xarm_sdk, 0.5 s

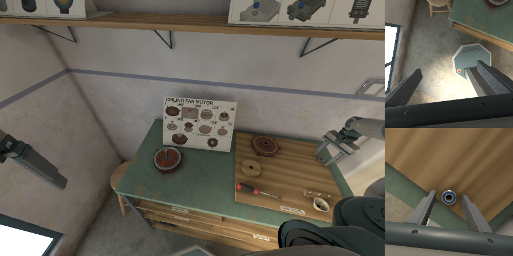R 361 -865 889, 0 0 -100, 100 3 0, 60. L 356 282 1278, 0 0 -100, 0 -100 0, 128. Base. Camera 132 -26 1593, 68 -21 -70, -29 -96 0
right.set_servo_cartesian([361.1, -865.1, 889.3, 179.9, -0.1, 91.8])
right.set_gripper_position(399)
left.set_servo_cartesian([356.5, 281.7, 1277.5, -179.9, 0.0, 0.0])
left.set_gripper_position(850)
base.move(0.0, 0.0, 0.0)

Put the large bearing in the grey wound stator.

right.set_servo_cartesian([361.3, -864.9, 882.8, 180.0, -0.1, 91.8])
left.set_servo_cartesian([356.5, 281.6, 1277.4, -179.9, 0.0, 0.0])
base.move(0.1, -0.1, 0.0)
